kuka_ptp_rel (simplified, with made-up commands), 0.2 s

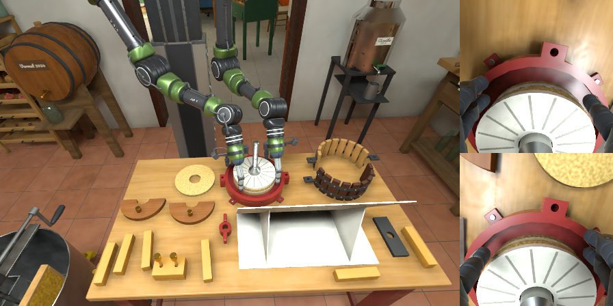R joints -55 26 58 -31 -55 -130, 459 226 74, 0 -3 -100, -96 -27 1, 111, tips 0 -65 146, 12 63 147, -12 64 147. L joints 27 -10 102 16 -55 153, 433 375 74, -1 2 -100, 100 8 0, 112, tips 0 65 145, 12 -64 147, -12 -63 147. Torso joints 716. Base. Camera 1039 206 730, -73 0 -68, 4 100 -3

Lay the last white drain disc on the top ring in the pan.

R: PTP_REL {A1 -0.39, A2 1.00, A3 -1.81, A4 -0.47, A5 0.48, A6 0.90}
R: GRIP(111.6)
L: PTP_REL {A1 -1.05, A2 -0.19, A3 0.20, A4 -0.74, A5 0.27, A6 1.24}
